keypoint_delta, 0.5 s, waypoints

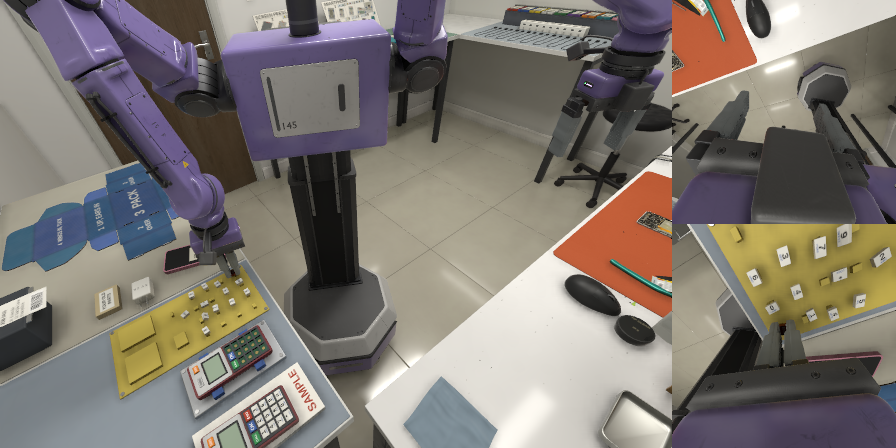R -277 534 454, 0 100 0, -92 0 -39, 9. L 425 302 507, 0 100 0, -99 0 -11, 94. Base. Camera 559, -5 67 74, 100 7 0

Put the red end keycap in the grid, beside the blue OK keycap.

R512465446495500500505500501 L500500500 B500500500
